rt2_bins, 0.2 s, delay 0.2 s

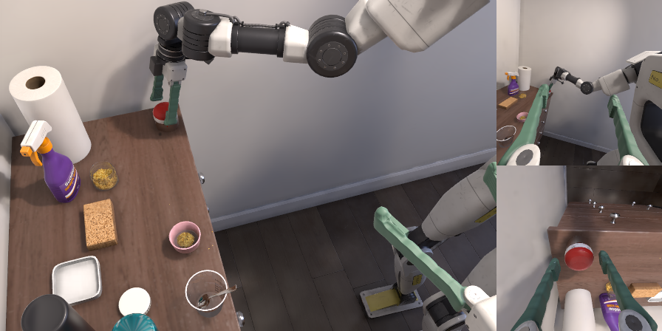R 692 -502 65, 27 6 -96, -21 98 0, 82. L 427 142 483, 5 -100 -7, -99 -6 15, 124. Camera 706 338 905, -16 -57 -80, -96 28 0

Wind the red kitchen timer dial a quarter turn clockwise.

0 128 128 128 128 128 128 86 128 128 128 128 128 128 0
